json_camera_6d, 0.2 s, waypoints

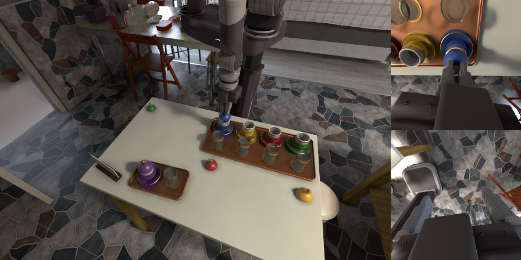R -370 -551 964, 4 67 74, -69 -52 50, 94. L 123 -80 748, 5 66 75, -84 -38 38, 12. Base. Camera 1433, -4 -67 -74
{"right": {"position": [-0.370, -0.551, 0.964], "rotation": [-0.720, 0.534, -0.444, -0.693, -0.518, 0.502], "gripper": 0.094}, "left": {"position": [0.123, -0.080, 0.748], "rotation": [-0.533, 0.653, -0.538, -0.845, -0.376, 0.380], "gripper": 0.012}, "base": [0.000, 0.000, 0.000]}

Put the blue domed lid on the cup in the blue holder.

{"right": {"position": [-0.371, -0.550, 0.964], "rotation": [-0.720, 0.534, -0.443, -0.693, -0.517, 0.502], "gripper": 0.094}, "left": {"position": [0.123, -0.072, 0.756], "rotation": [-0.533, 0.650, -0.541, -0.845, -0.377, 0.380], "gripper": 0.007}, "base": [0.000, 0.000, 0.000]}
